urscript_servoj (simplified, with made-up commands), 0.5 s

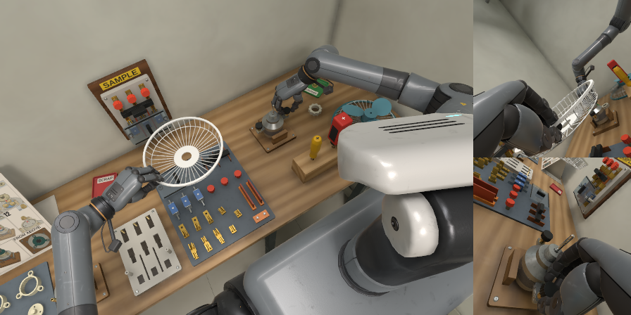R joints 31 64 -37 93 96 -58 -48, 575 -281 104, 0 0 -100, 41 91 0, 20, tips 18 27 124, 25 64 124, 6 63 124, -13 41 58. L joints -3 56 3 113 127 -58 -69, 490 209 230, 24 -64 -73, -25 69 -68, 0, tips 17 -42 123, 24 -54 124, 6 -51 124, -14 -43 57. Torso joints 721. Base. Camera 58 140 928, 47 -18 -87, -50 -86 -9
right: servoj([0.5391, 1.1133, -0.6532, 1.6198, 1.6717, -1.0155, -0.8342])
right: rq_move(201)
right: set_thumb([0.018, 0.027, 0.124])
right: set_index([0.025, 0.064, 0.124])
right: set_middle([0.006, 0.063, 0.124])
right: set_ring([-0.013, 0.041, 0.058])
left: servoj([-0.0550, 0.9692, 0.0567, 1.9648, 2.2243, -1.0062, -1.2000])
left: rq_move(255)
left: set_thumb([0.017, -0.042, 0.123])
left: set_index([0.024, -0.054, 0.124])
left: set_middle([0.006, -0.051, 0.124])
left: set_ring([-0.014, -0.043, 0.057])
set_torso([0.721])
set_base([0.000, 0.000, 0.0000])

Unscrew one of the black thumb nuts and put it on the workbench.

right: servoj([0.3742, 1.1916, -0.6907, 1.8806, 1.0228, -0.7610, 0.2182])
right: rq_move(175)
right: set_thumb([0.017, 0.023, 0.124])
right: set_index([0.025, 0.069, 0.124])
right: set_middle([0.006, 0.070, 0.124])
right: set_ring([-0.013, 0.040, 0.065])
left: servoj([-0.0538, 0.9667, 0.0570, 1.9620, 2.2263, -1.0078, -1.2022])
left: rq_move(253)
left: set_thumb([0.025, -0.087, 0.091])
left: set_index([0.021, -0.022, 0.102])
left: set_middle([0.006, -0.023, 0.101])
set_base([0.000, 0.000, 0.0003])
